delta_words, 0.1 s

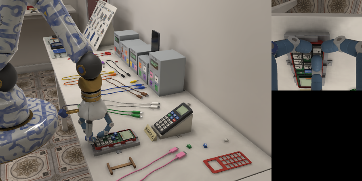R -133 539 725, 0 100 -1, 13 1 99, 18, tips 0 -17 133, 15 8 133, -15 8 133. Base. Camera 567, 0 45 89, 100 0 0

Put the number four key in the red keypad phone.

R left 1 up 10 away 11 open 1t500500500i500500500m500500500
